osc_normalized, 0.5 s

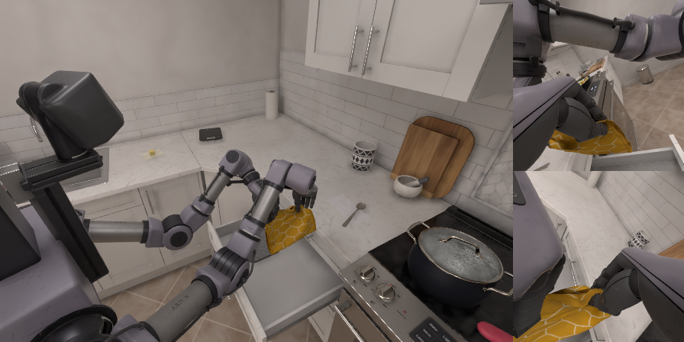R 705 -101 464, 0 0 -100, 90 44 0, 1, tips 15 35 125, 21 51 126, 5 51 125, -11 47 122, -28 49 109. L 578 -61 463, -12 -35 -93, -1 94 -35, 0, tips 13 -36 125, 21 -51 126, 5 -50 127, -11 -48 122, -28 -48 110. Base. Camera 129 -488 1052, 58 61 -53, 71 -70 -3

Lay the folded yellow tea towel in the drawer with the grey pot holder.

[0.000, 0.000, 0.000, 0.000, 0.000, 0.000, 1.00, 0.000, 0.000, 0.000, 0.000, 0.000, 0.000, 0.000, 0.000, 0.000, 0.000, 0.000, 0.000, 0.000, 0.000, 0.000, 0.000, 0.000, 0.000, 0.000, 0.000, 0.000, 1.00, 0.000, 0.000, 0.000, 0.000, 0.000, 0.000, 0.000, 0.000, 0.000, 0.000, 0.000, 0.000, 0.000, 0.000, 0.000, -0.109, -0.150, 0.002]
